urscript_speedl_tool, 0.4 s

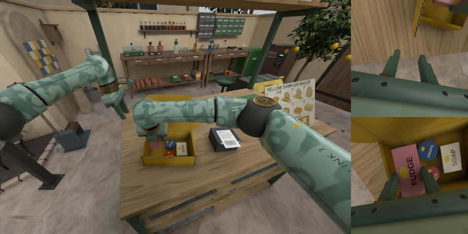R -88 397 364, 0 93 36, 100 0 1, 47. L -241 324 452, 19 98 0, 1 0 -100, 39. Base. Head 0 37. Camera 514, 0 60 80, 100 0 0

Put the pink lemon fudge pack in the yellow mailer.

speedl(in_tool([-0.018, -0.003, 0.046, 0.00, 0.00, 0.00]), a=5) # right
rq_move(156) # right
speedl(in_tool([-0.002, 0.000, 0.000, 0.00, 0.00, 0.00]), a=5) # left
rq_move(165) # left
set_base([0.000, 0.000, 0.000])
set_head([0.00, 0.00])
